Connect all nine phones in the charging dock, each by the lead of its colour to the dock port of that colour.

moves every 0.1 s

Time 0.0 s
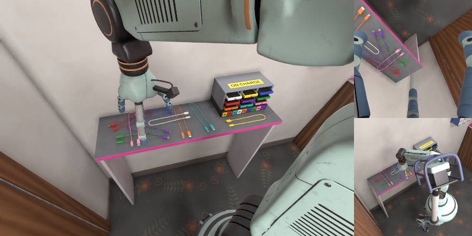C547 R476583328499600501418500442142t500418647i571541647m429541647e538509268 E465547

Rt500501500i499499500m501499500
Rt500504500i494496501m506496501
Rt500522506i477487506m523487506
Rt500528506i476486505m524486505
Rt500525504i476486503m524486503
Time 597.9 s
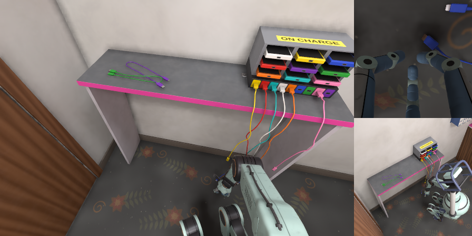C550 R576799335497600499598503520020t500477646i514508646m486508647e567654313 E485550

B503498500
hold
B502499500
hold
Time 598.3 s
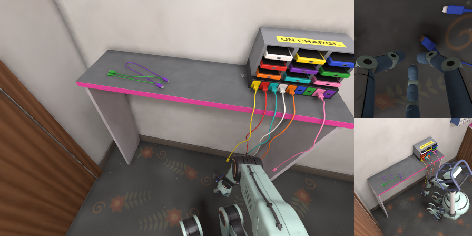C550 R576799335497600499598503520020t500477646i514508646m486508647e567654313 E485550

hold
hold
hold
hold
B501499500
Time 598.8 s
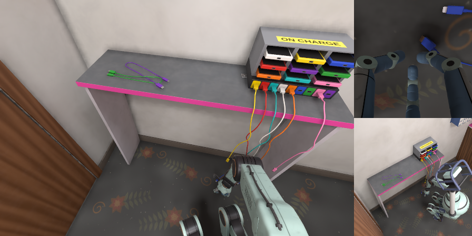C550 R576799335497600499598503520020t500477646i514508646m486508647e567654313 E485550

B503498500
B506497500
B507496500
B507496500
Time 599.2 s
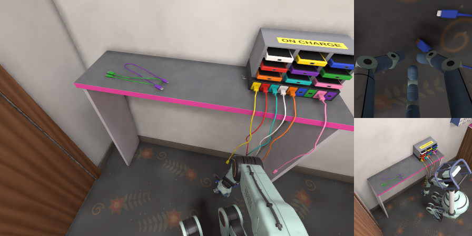C550 R576800335497600499598503520020t500477646i514508646m486508647e567654313 E485550

B506497500
B505498500
hold
hold
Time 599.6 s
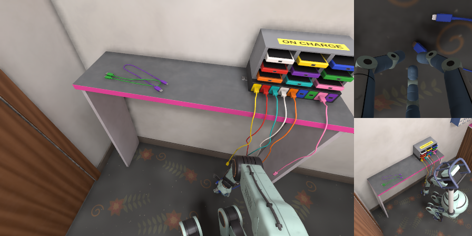C550 R576800335497600499598503520020t500477646i514508646m486508647e567654313 E485550

hold
hold
hold
R502505505500501501500
R503509509500501502500
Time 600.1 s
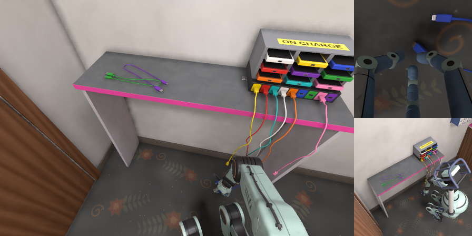C550 R576800336496600499598504519020t500477646i514508646m486508647e567655312 E485550

R504509508
R505507506
R506507503
R506507502
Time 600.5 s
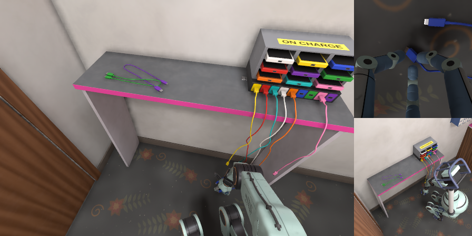C550 R578804339495600499598505519020t500477646i514508646m486508647e569662307 E485550

R505507501
R504505500
R502503500
hold
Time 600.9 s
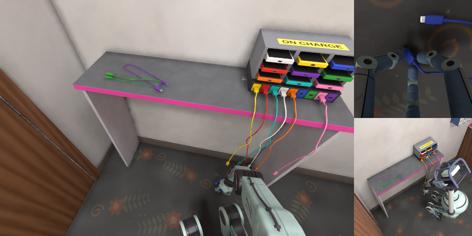C550 R580806339495600499598505519020t500477646i514508646m486508647e569665303 E485550

R500500500
hold
hold
hold
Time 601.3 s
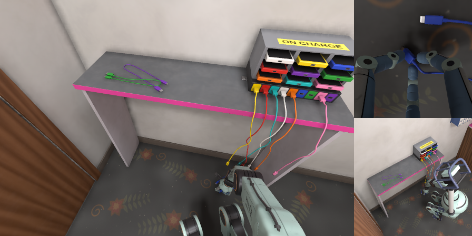C550 R580806339495600499598505519020t500477646i514508646m486508647e569665303 E485550

hold
hold
hold
hold
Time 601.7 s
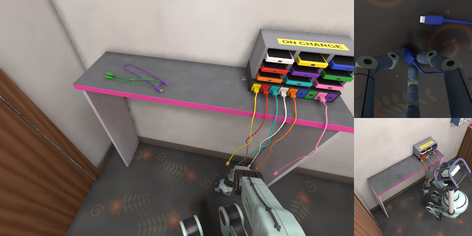C550 R580806339495600499598505519020t500477646i514508646m486508647e569665303 E485550

hold
hold
hold
Ri492495499m509495499
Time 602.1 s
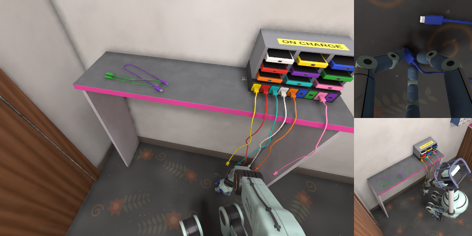C550 R580806339495600499598505519020t500477646i514508646m486508647e569665303 E485550

Ri490494497m511494496
Ri490494496m510494496
Rm506497497
Ri491497496m506498497
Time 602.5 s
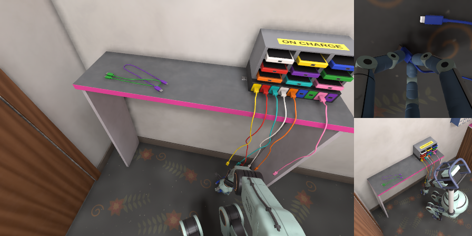C550 R580806339495600499598505519010t500477646i508502645m493502645e569665303 E485550

Ri486497493m511498494
Ri485497492m508499496
Ri484498491m506499497
Ri483498490m505500498
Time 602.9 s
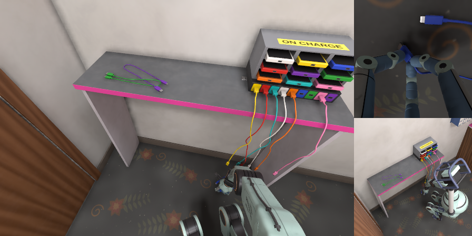C550 R580806339495600499598505519007t500477646i503502644m492501645e569665303 E485550

Ri483498489
Ri487498492
Ri495499497
Ri498499498
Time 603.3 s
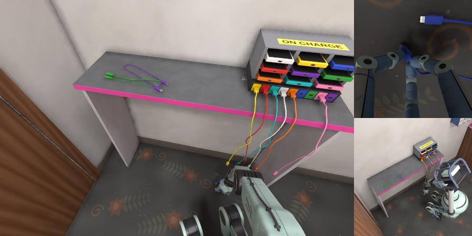C550 R580806339495600499598505519007t500477646i503502644m492502645e569665303 E485550

Ri499499499
Ri497499498
R500501501i495498497
Ri493498496
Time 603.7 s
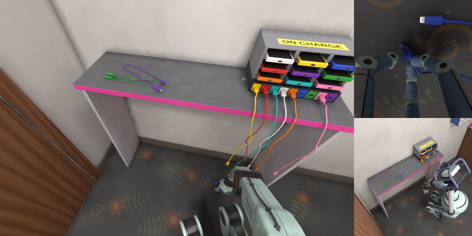C550 R580806339495600499598505519007t500477646i504502644m492501645e569666303 E485550

Ri491498495
Ri490498494
Ri488497493
Rt500511500i492498495
